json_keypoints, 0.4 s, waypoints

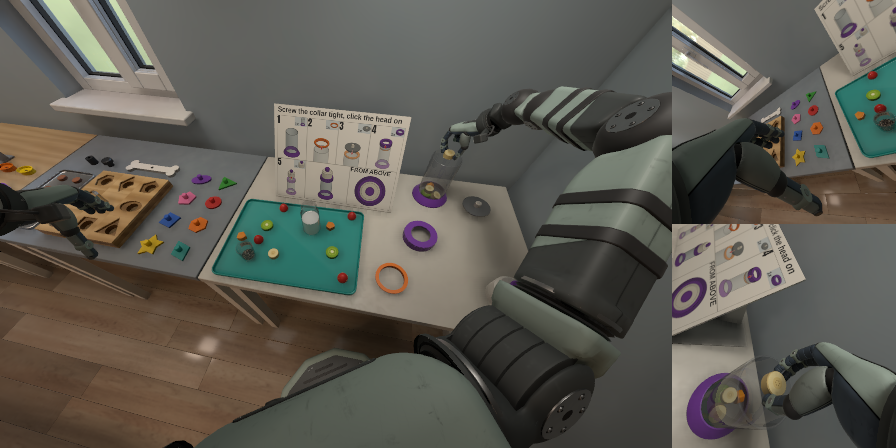R 541 -546 189, 0 1 -100, 99 13 1, 27, tips 12 19 104, 20 59 106, 5 58 105, -8 35 50. L 462 278 299, 0 -1 -100, -100 0 0, 81, tips 13 10 103, 18 -89 104, 3 -89 105, -11 -90 102. Base. Head -20 54. Camera 122 -26 611, 55 -20 -81, -34 -94 0
{"right": {"points": [540.8, -548.0, 309.0, 517.9, -549.5, 188.9, 564.6, -543.3, 189.1], "thumb": [12.1, 18.7, 104.5], "index": [19.9, 58.9, 105.6], "middle": [5.4, 58.0, 105.2], "ring": [-8.4, 35.0, 49.6]}, "left": {"points": [462.2, 279.1, 419.4, 412.2, 278.4, 299.3, 512.8, 278.4, 299.5], "thumb": [12.6, 10.3, 103.3], "index": [17.7, -89.0, 104.3], "middle": [3.4, -89.5, 105.3], "ring": [-10.5, -90.1, 102.1]}, "base": [0.0, 0.0, 0.000], "head": [-0.350, 0.943]}

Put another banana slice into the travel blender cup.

{"right": {"points": [533.6, -508.7, 329.4, 504.5, -513.4, 209.4, 562.8, -501.4, 209.5], "thumb": [12.1, 11.5, 104.5], "index": [20.0, 66.3, 105.7], "middle": [5.4, 65.4, 105.3], "ring": [-8.4, 34.5, 51.6]}, "left": {"points": [462.2, 278.6, 419.5, 412.3, 277.9, 299.4, 512.9, 277.9, 299.7]}}
